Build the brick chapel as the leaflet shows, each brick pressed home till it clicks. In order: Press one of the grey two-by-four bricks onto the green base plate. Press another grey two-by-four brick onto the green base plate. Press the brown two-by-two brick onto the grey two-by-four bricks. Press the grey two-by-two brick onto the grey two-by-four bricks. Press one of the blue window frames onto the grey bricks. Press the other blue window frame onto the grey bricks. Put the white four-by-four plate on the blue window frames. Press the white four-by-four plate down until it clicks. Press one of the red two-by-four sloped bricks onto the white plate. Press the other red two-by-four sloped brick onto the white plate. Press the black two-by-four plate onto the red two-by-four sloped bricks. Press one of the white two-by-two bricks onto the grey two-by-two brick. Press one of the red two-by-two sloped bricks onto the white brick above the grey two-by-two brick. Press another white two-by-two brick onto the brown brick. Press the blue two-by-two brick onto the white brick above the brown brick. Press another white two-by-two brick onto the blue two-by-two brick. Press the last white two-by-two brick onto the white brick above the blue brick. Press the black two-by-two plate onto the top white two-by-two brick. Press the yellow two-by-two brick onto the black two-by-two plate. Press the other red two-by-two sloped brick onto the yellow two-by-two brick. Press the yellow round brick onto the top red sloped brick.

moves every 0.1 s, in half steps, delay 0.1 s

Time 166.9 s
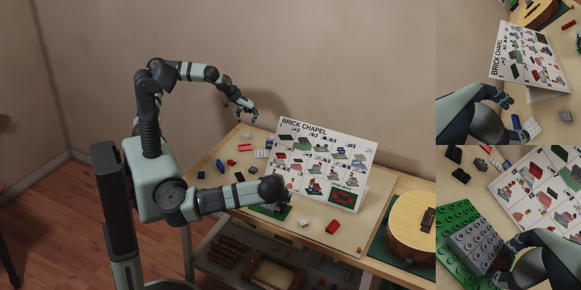C536 R557828594500600500549500587030t513517604i519560605m505560605r492536547e533737516 L526774667499600500400499502046t512490604i520432605m506431605r491466555e435714678

R501464496t500492500i500509500m500509500r500499504 L508580489500534498500
R502442484500506500500r500498505 L508580489500534500500
R505424468500510500500t500497500i500504500m500504500r500498506 L507580491500534500500
R509416451500516500500r500499505 L506580489500534500500e537542512
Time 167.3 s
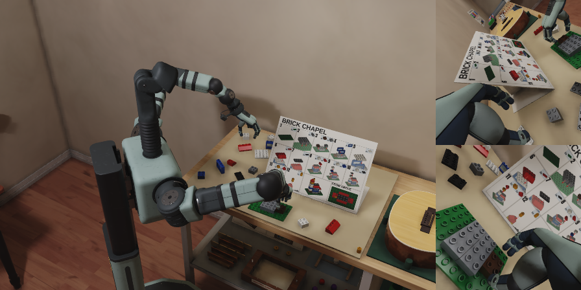C536 R558818592500600500551500586045t512510604i519568605m505568605r492534551e531729512 L529792665499600500404499528046t512490604i520431605m506431605r491466555e440722682

R513414437500522500500 L506580489500534500500
R514416431500522502500e469460439 L508578489500532498500
R514416431500522502500e466464442 L508574489500528498500
R515416429500524500500e464466446 L503558492500518500500
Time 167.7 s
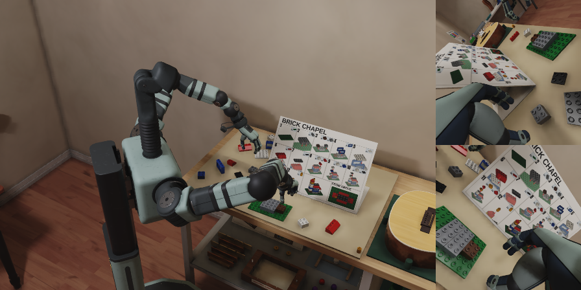C536 R561799579499600501564500577045t512510604i519568605m505568605r492533555e523719498 L530810663500600500414500552046t512490604i520431605m506431605r491466555e449730683

R514416431498524500500e463468452 L498534498
R514414431498524500500 L496514499
R514414431498522500500
R514416431500522500500 L498498498
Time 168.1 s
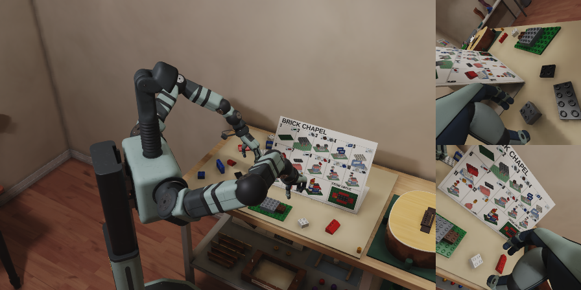C536 R565781564500600500577500564045t512510604i519568605m505568605r492534555e514712487 L531817663500600500417500556046t512490604i520431605m506431605r491466555e451733683

R514414431500524500500
R514414431498524502500
R514420435498522502500
R512434447500518500500
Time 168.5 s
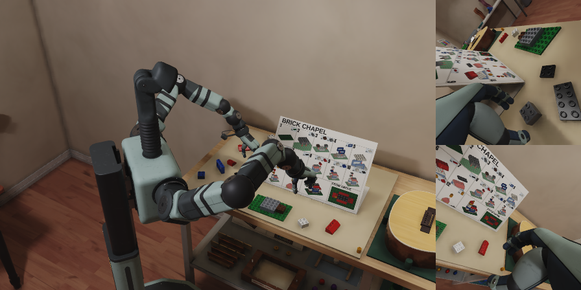C536 R569762549499600500587501549045t512510604i519568605m505568605r492534555e506707481 L531817662500600500417500556046t512490604i520431605m506431605r491466555e451733683

R506452462500512500500
R501476480498506500500
R501490494
hold
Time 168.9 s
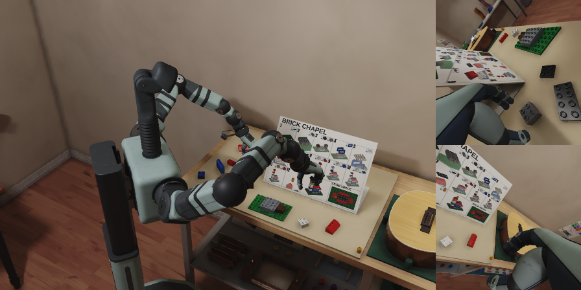C536 R570754542499600500591501542045t512510604i519568605m505568605r492534555e503705481 L531817662500600500417500556046t512490604i520431605m506431605r491466555e451733683

hold
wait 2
R496500499
hold
hold
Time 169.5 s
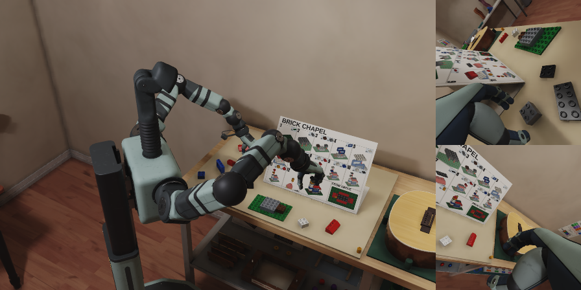C536 R570754542499600499590501543045t512510604i519568605m505568605r492534555e503705481 L531817662500600500417500556046t512490604i520431605m506431605r491466555e451733683

L503508494
L508518489500502500500
L511528483498504500500
L513534482498506500500
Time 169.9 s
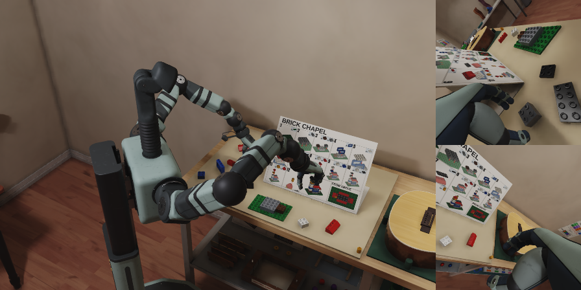C536 R570754542500600500590501543045t512510604i519568605m505568605r492534555e503705481 L532820661500600500418500557046t512490604i520431605m506431605r491466555e454735682

R498500500 L508536485
L503532492
L501524496
L498514500
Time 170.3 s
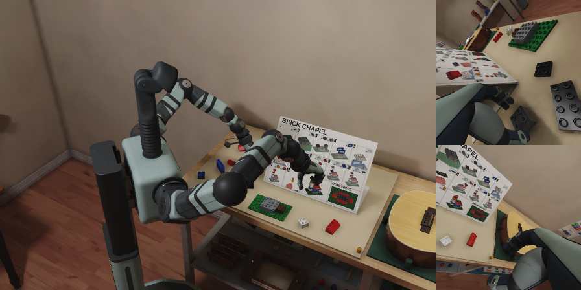C536 R570754542499600500590501543045t512510604i519568605m505568605r492534555e503705481 L534827658500600499419500559046t512490604i520431605m506431605r491466555e458738681

L498508500
L498502500
hold
hold
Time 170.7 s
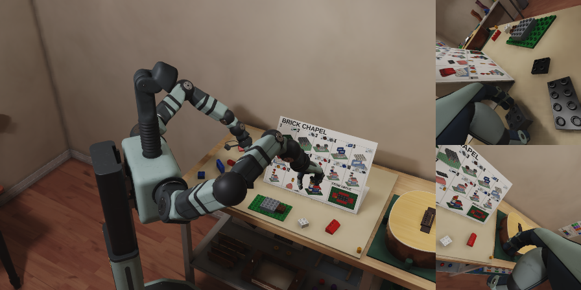C536 R570754542499600500590501543045t512510604i519568605m505568605r492534555e503705481 L534829658500600499419500559046t512490604i520431605m506431605r491466555e459739681

Lt500496500i500503500m500503500
L498496500502500498500t500495500i500505500m500505500
Lt500495500i500505500
Lt500496500i500505500m500505500
Lt500496500i500505500m500505500
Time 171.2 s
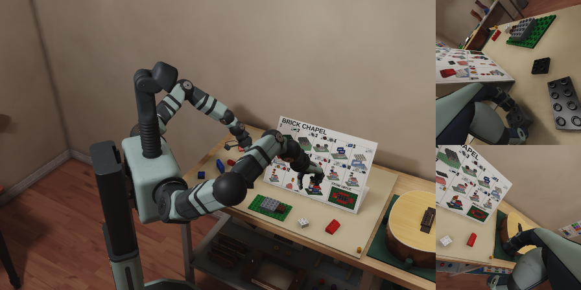C536 R570754542499600500591501543045t512510604i519568605m505568605r492534555e503705481 L534829658500600500419500559036t512485604i520437605m506436605r491466555e458739681

L498496500i500505500m500505500
L498484500t500496500i500505500m500505500
L498466498498502502500t500499500i500505500m500505500
L499450494498508502500t500496499i500503499m500502499
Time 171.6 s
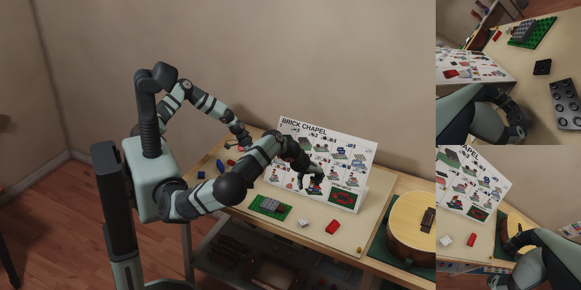C536 R570754542499600499590501543045t512510604i519568605m505568605r492534555e503705481 L534825658500600500419500559029t512483605i520442606m506441606r491466555e457737681

L500444490500514500500t502483496i499507498m499506497r500500498
L498448484500524500500t503472491i498511496m499511495
L498458475500534500500t503469489i498514496m499513495r500500497
L499474465500538500500i498516495m499514495
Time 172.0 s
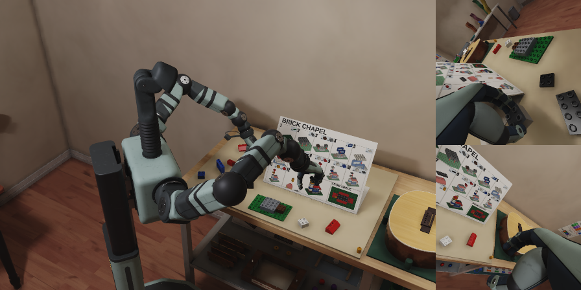C536 R570754542500600500590501543045t512510604i519568605m505568605r492534555e503705481 L534814655500600499431500573026t513481604i519442605m505442605r491466553e458730679

L500486458500538500500r500500498
L499494453500536500500r500500498
L500498449500536500500r500500498e536502477
L500498449500538500500e538504475
